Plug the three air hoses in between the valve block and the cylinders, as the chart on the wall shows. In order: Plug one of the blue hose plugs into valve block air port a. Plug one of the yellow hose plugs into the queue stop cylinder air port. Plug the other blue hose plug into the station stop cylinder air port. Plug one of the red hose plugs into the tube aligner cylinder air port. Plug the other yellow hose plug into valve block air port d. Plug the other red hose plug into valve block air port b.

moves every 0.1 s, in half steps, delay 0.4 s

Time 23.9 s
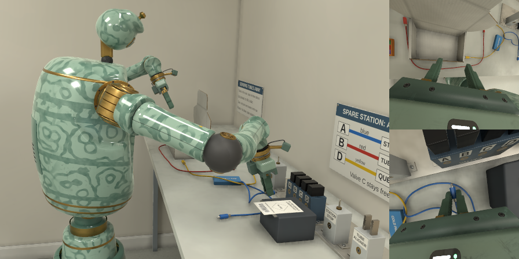C513 R565613520530595507521500402011e517559450 L476571659546587481508475404054e384553674

R518498503
R515498504
R515498504
R516498502
hold
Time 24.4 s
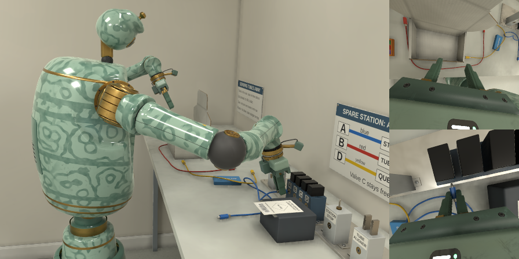C513 R574613521530595507521501402011e520559456 L476571659546587481508475404054e384553674

hold
hold
R520500503
R526498505
R530498506
R534500505
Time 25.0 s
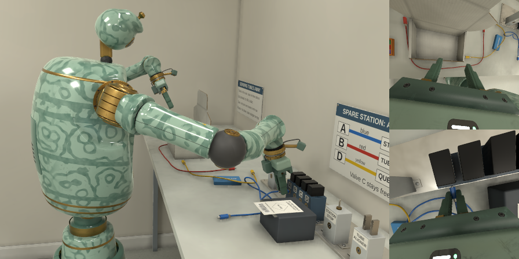C513 R575612522528596507521501402011e521559457 L475570659547586481508475404054e384553674

R532500504
hold
hold
R528500503500500492500
hold
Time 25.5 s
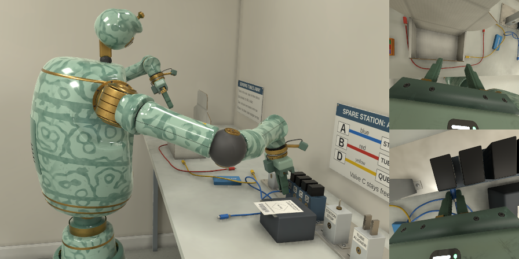C513 R576612522527596506521501402011e521559459 L475570659547586481508475404054e384553674

hold
R512500501
R499500498502500492500
R494498498
hold
hold
